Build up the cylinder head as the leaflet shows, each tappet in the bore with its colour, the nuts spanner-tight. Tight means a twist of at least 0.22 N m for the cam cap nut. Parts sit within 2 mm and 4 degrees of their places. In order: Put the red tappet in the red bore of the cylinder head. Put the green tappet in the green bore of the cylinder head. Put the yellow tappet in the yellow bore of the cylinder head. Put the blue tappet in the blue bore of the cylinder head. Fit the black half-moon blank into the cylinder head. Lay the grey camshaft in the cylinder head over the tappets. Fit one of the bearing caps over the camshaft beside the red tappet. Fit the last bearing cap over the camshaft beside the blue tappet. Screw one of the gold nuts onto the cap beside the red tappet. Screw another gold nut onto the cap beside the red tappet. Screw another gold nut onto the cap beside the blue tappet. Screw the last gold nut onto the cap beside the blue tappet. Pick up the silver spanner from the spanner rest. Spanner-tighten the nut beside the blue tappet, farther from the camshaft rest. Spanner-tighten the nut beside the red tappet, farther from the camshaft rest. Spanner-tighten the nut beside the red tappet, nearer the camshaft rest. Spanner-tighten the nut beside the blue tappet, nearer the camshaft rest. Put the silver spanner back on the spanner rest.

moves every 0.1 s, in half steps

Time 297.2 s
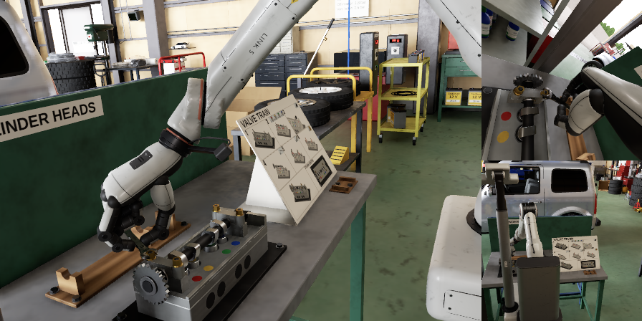C517 R448591424487599505413491451000t524554654i525583657m509564589r486562579l469559572e558463416

hold
hold
R499500498500484500500
R494498494500470500500
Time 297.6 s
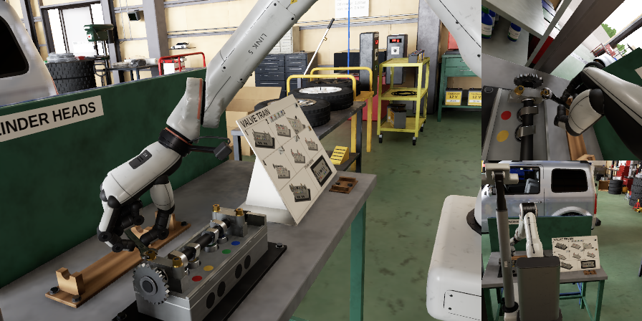C517 R447591423487599505416492447000t524553654i526583656m509564589r486562579l469559572e557464416

R497498497500478500500
R500498500500492500500
R500498500498496501500
R496498501498496501500
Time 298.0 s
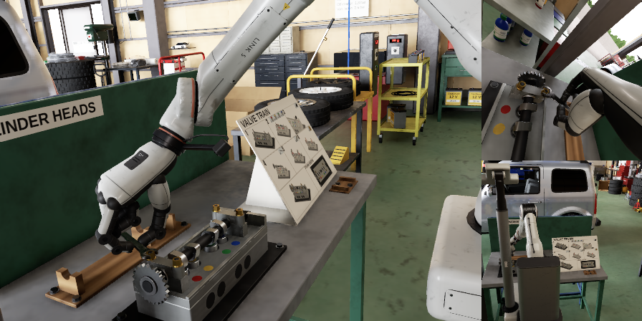C517 R446591423487599503422492438000t525553654i526582656m509564589r486562579l469559572e555466418

R499498504500502500500
R502498506500508500500
R499496503499502503500
R494496502501494502500
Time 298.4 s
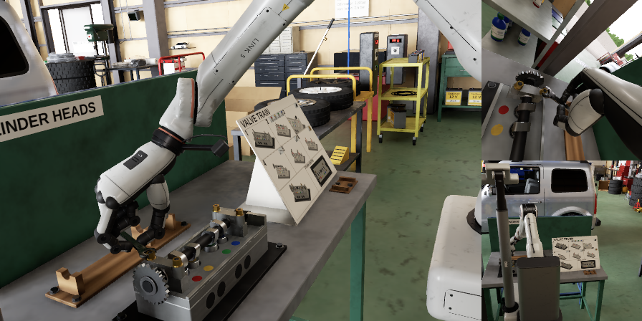C517 R445591423486599503421491439000t525552654i526582656m509564589r486562579l469559572e554466418

R497498503500498500500
R500498506500504500500
R497496510500504500500
R493496509
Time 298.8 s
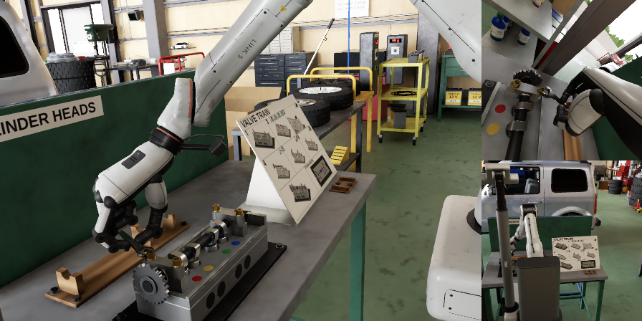C517 R444591425487599503421491440000t525552654i526582656m509564589r486562579l469559572e554467419

R490496508500498500500
R491496505
R495496504
hold
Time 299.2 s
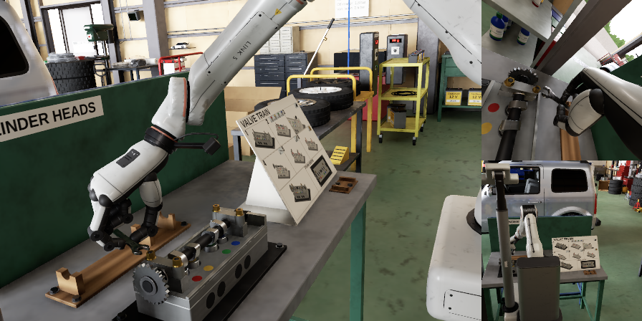C517 R442590426487599503421492439000t525552654i526582656m509564589r486562579l469559572e552469419

R503498501
hold
hold
R501486502501498502500
R500476506501494502500
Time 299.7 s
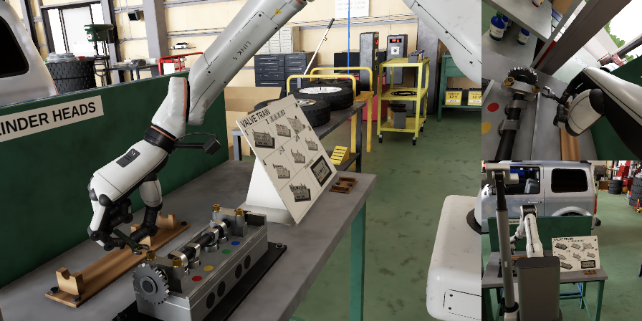C517 R442590426486599503422491439000t525552654i526582656m509564589r486562579l469559572e552468419

R503478520502486499500
R513488536502476499500
R535498558502464499500
R558502573502454499500
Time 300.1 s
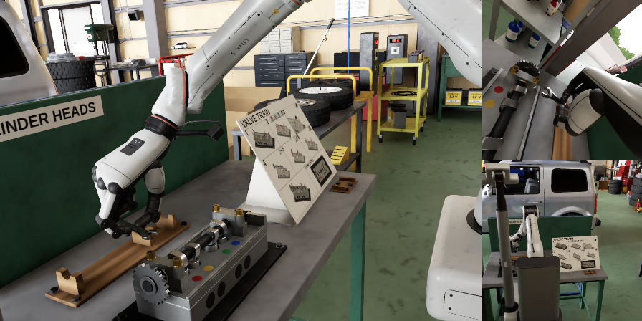C517 R445587433486599503434493425000t525552654i526582656m509564589r486562579l469559572e552470424

R567506580502450499500
R565508583501448497500
R555508583501450497500
R536504572501458497500
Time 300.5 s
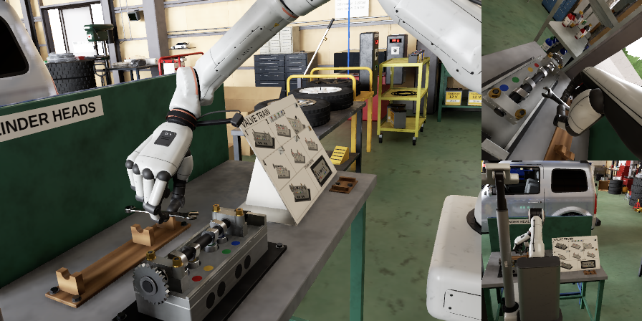C517 R458588451484599500467494406000t525552654i526582656m509564589r486562579l469559572e551477435

R521504554501470497500
R509506533501482497500
R503504516501490497500
hold
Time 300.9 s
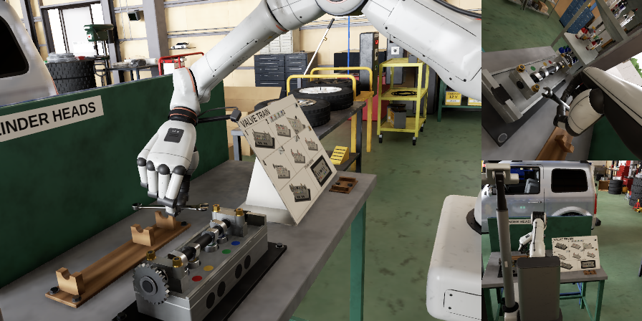C517 R460590459484599498483495402000t525552654i526582656m509564589r486562579l469559572e548484441

hold
hold
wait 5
R502498499
R501498497
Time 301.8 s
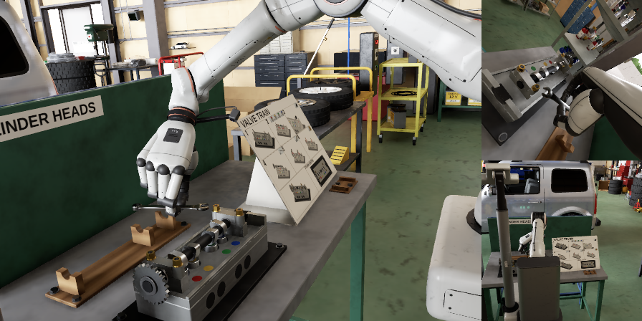C517 R460590459485599498483495402000t525552654i526582656m509564589r486562579l469559572e548484440

hold
R502498499
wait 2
R506500500501502497500
R512502498502502495500
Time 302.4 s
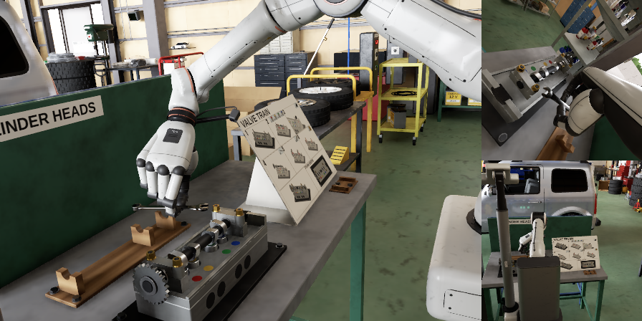C517 R461590459486599498482496402000t525552654i526582656m509564589r486562579l469559572e548484440

R511500496
R509498497
R510498499t500509496i503487493
R508498499
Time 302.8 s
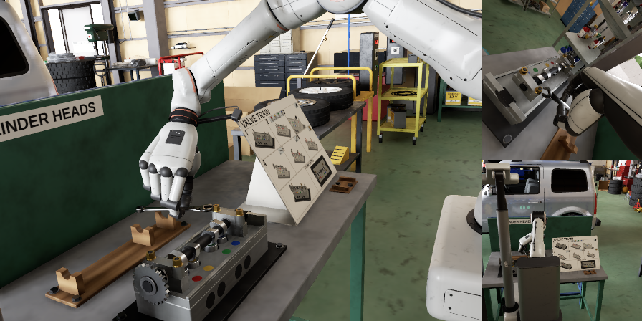C517 R463591458487599499482497402000t525552654i526582656m509564589r486562579l469559572e549483440

hold
R504498501
R505498507500504500500
R506496511500510500500
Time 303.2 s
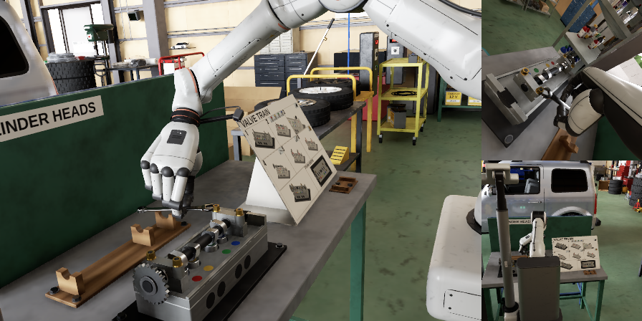C517 R463591459487599499480497402000t525552654i527581656m509564589r486562579l469559572e549482440

R507496514500518500500
R509498518500526500500
R509498520500530500500
R510498518501532502500
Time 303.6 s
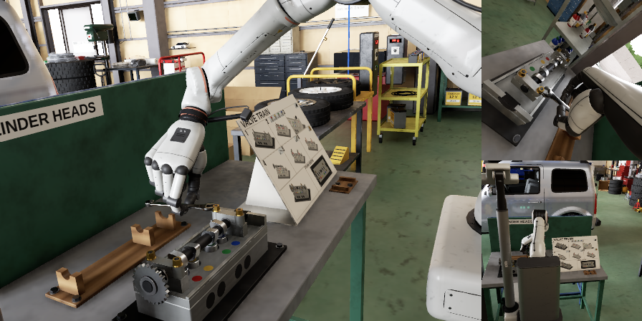C517 R464591463488599501463497407000t525552654i527581656m509564589r486562579l469559572e553479440

R511496513501528502500
R510496509501522502500
R505498502
R502498495500500500500
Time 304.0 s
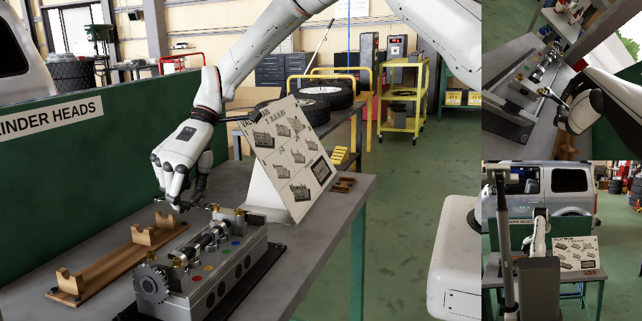C517 R466591465488599503448496415000t525552654i527581656m509564589r486562579l469559572e556475439

R504496494500500500500
R508498497
R508498497501496502500
R505498496500492500500
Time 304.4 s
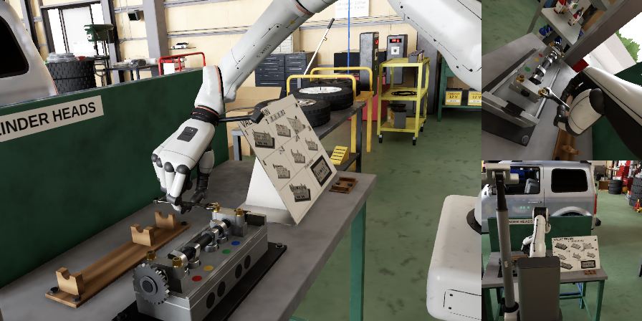C517 R467590464487599503449496414000t525552654i527581656m509564589r486562579l469559572e557474439

R506498498
R506498500500502500500
R507496502
hold
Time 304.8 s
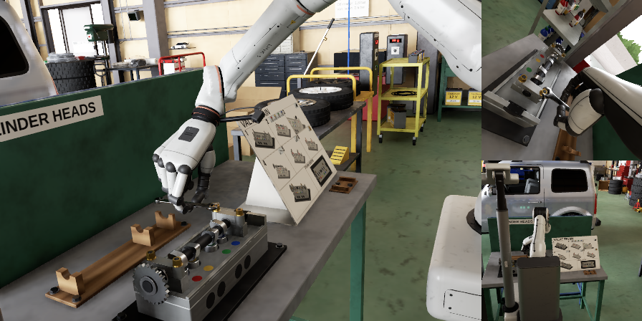C517 R467590464488599503449496414000t525552654i527581656m509564589r486562579l469559572e557474439

hold
R502500499
hold
hold
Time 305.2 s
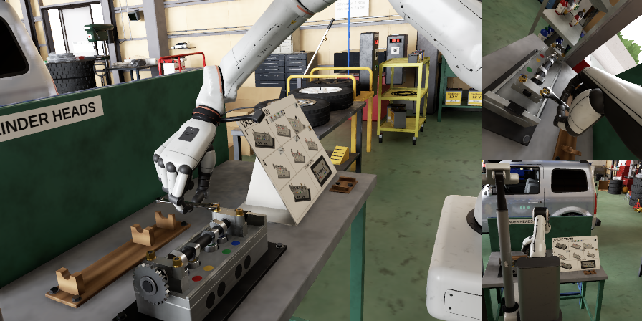C517 R467590464488599503449496414000t525552654i527581656m509564589r486562579l469559572e557474439

hold
R506498498
R508500499
R508498504500508500500
R506498506500516500500
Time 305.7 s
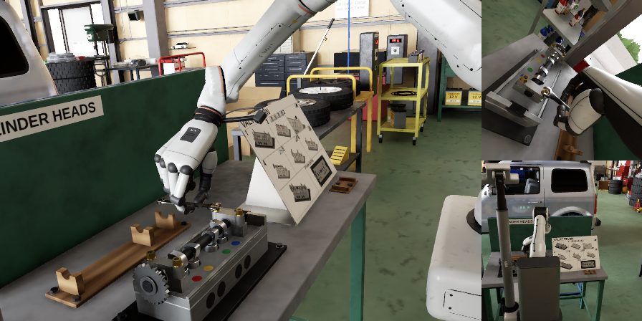C517 R468591464488599503448497414000t525552654i527581656m509564589r486562579l469559572e558473439

R509496507500520500500
R510498511500524500500
R513498512500530500500t502510496i501488494
R513496512501532502500
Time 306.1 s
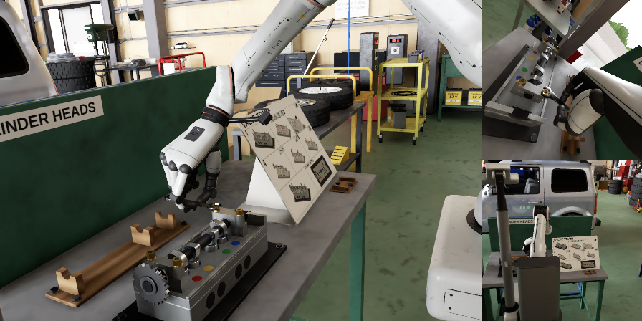C517 R470591466489599505434497425000t525552654i527581656m509564589r486562579l469559572e561469437

R515496512503532501500
R517498511503534501500
R517498511501536502500
R519496510500538500500
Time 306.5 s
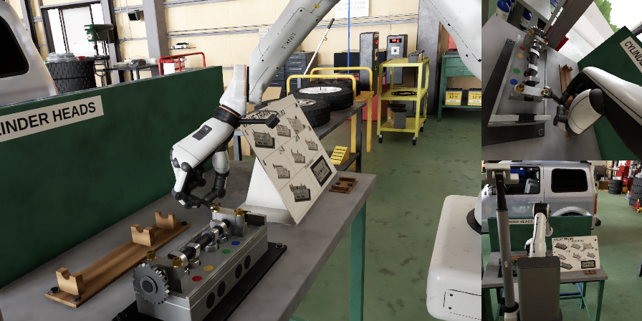C517 R473591470491599508415496447000t525552654i526581656m509564589r486562579l469559572e567464434

R518496509502536499500
R519498506503534501500
R518498504503534501500
R518498504502532499500
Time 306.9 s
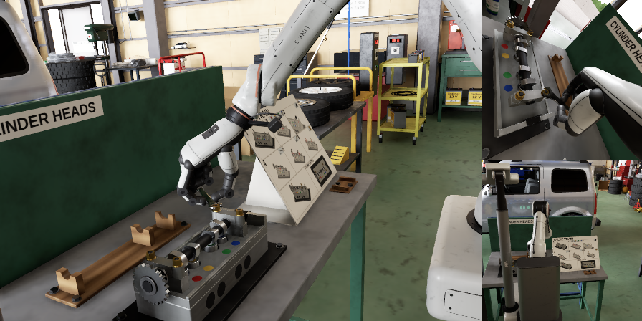C517 R477591471493599510404496473000t525552654i526581656m509564589r486562579l469559572e571460429

R518498502502528499500
R518498502500526500500
R515496501500524500500
R513498500503518501500
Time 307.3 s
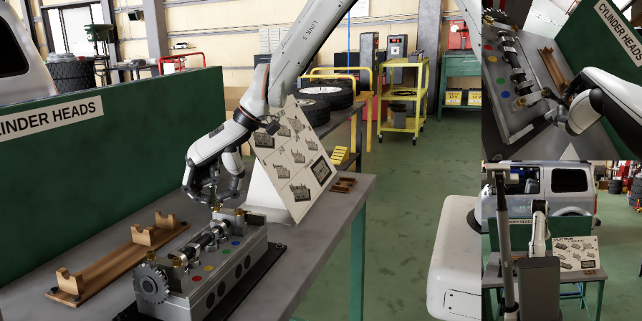C517 R480591472496599511400497493000t525552654i526581656m509564589r486562579l469559572e574457426

R508498499503510501500
hold
hold
R506498500500506500500
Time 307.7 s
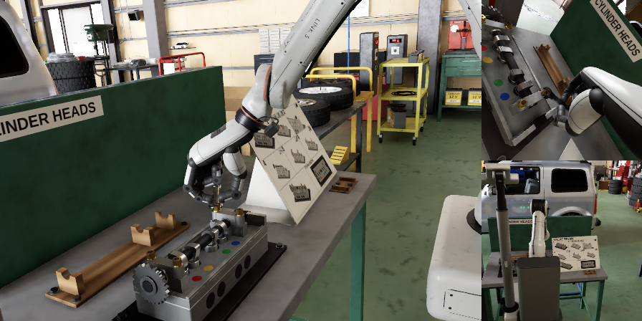C517 R481591472496599512400496498000t525552654i526581656m509564589r486562579l469559572e575456425

R510498499500514500500
R513496500500516500500
R513496500500516500500
R508498499502510499500
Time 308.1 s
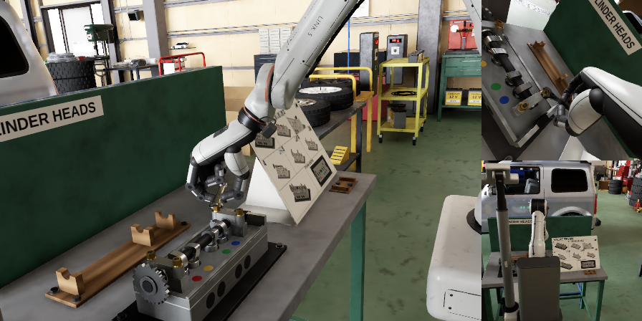C517 R483591472498599511401496510000t525552654i526581656m509564589r486562579l469559572e577455423

hold
R504498499
hold
hold
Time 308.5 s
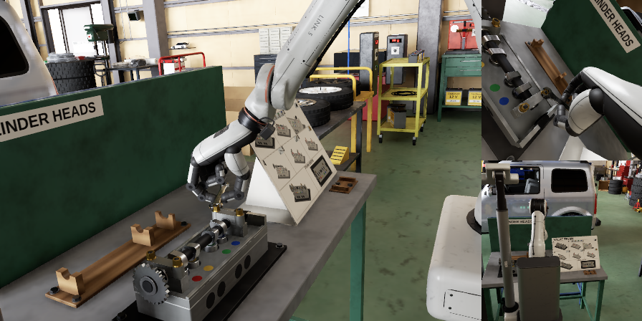C517 R483591472498599512401497512000t525552654i526581656m509564589r486562579l469559572e577455422

R497498499500488500500
R494498500500478500500
R494498500500484500500
R498498501500494500500
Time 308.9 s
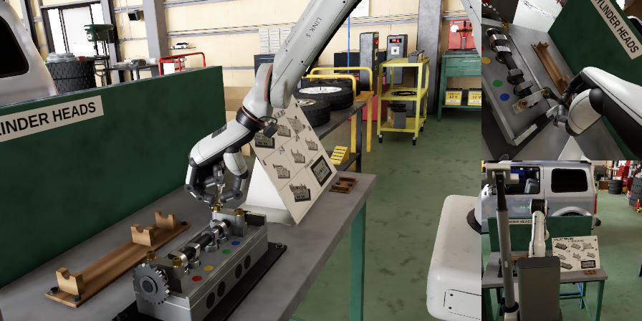C517 R482591473497599512400497502000t525552654i526581656m509564589r486562579l469559572e576456424

R498498501501496502500
R499498503501496502500
R501498504500502500500
R504496505500508500500
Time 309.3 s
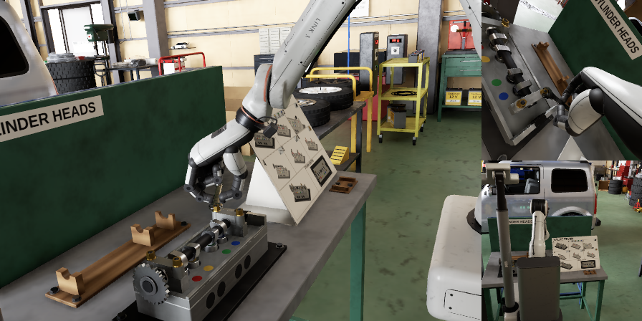C517 R481591473497599512400497502000t525552654i526581656m509564589r486562579l469559572e575456424

R499496504500502500500
R497498503500492500500
R499498504500496500500
R505498507501506502500
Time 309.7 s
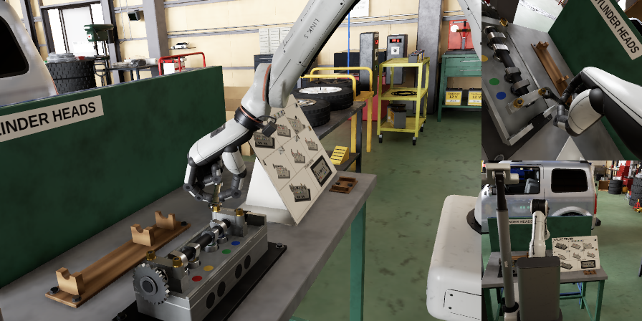C517 R481591474497599512400497501000t525552654i526581656m509564589r486562579l469559572e575456425

R503496509
R500496511
R496498514500498500500
R498498511
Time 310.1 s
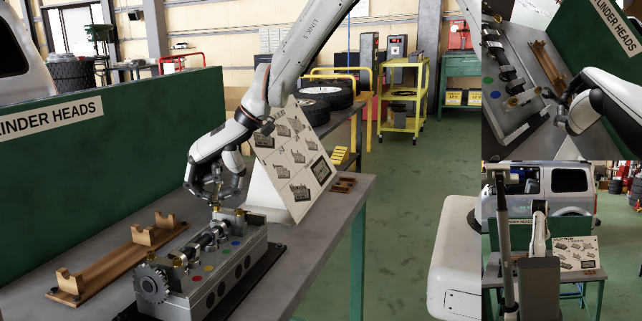C517 R480591477497599513400497502000t525552654i526581656m509564589r486562579l469559572e575457426

R498496507
R501496502
hold
hold
hold
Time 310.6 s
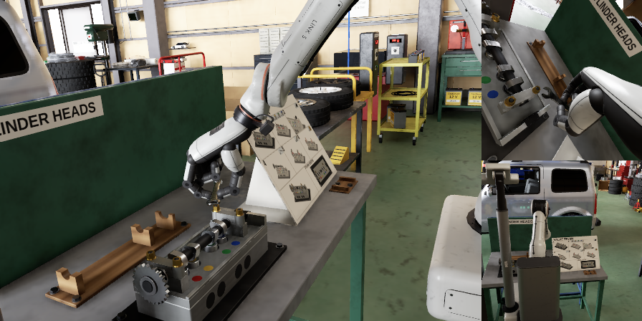C517 R480590478497599513400497502000t525552654i526581656m509564589r486562579l469559572e574457426

R500488500500498500500
R495480498500494500500t500510495
R479480495500486500500
R465486491501474502500
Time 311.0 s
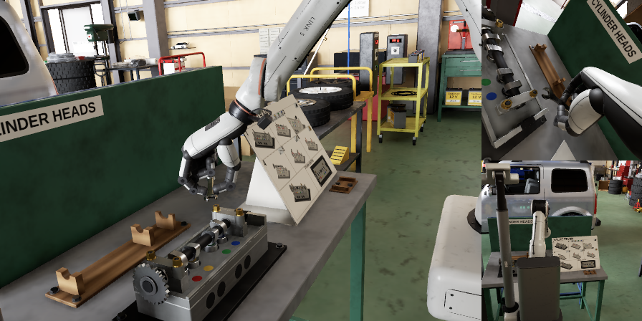C517 R476587477496599512400497494000t524552654i526581656m509564589r486562579l469559572e574457426

R455490486501462502500
R451492481501454502500
R457494479499450503500
R467496478497448503500
